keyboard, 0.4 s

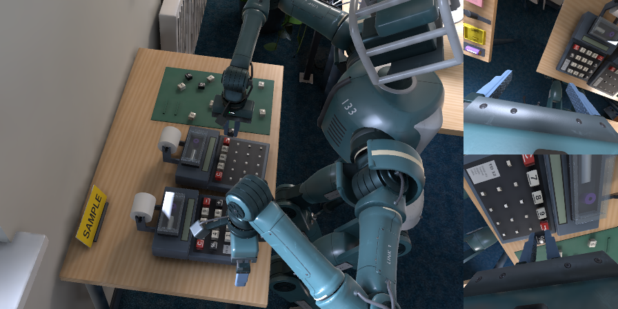R 71 1085 923, 1 100 1, -98 0 18, 17. L 76 897 442, 0 100 0, -4 0 100, 110. Base. Camera 1963, 5 79 61, 100 -7 0

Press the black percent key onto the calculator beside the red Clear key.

R> f5 s107 x8
